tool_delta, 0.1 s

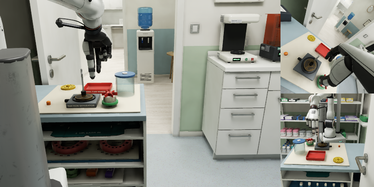R -201 238 1006, 0 100 -1, -4 1 100, 80, tips 21 16 177, 34 117 178, 9 117 178, -14 57 92, -30 55 83. Base. Camera 397, 0 32 95, 100 1 0

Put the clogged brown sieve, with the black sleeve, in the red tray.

R539515498500500500501t500500500i500499500m500500500r500500501l500501502 B500500500
